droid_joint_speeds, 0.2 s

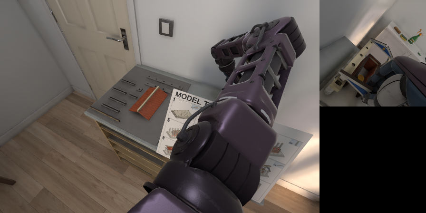R joints 27 106 -76 68 97 -81 138, 88 -674 149, -1 0 -100, -99 -10 1, 3, tips 13 30 105, 20 47 105, 6 46 106, -9 33 54, -18 33 49. Torso joints 747. Base. Head -56 50. Camera 92 -68 614, 36 -53 -77, -83 -56 0

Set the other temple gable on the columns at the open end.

[-0.25, 0.00, 0.08, 0.02, 0.06, 0.18, -0.24, 1.00, 0.000, 0.000, 0.000, 0.000, 0.000, 0.000, 0.000, 0.000, 0.000, 0.000, 0.000, 0.000, 0.000, 0.000, 0.000, 0.002, 0.000, 0.000, 0.00, 0.00, 0.00]
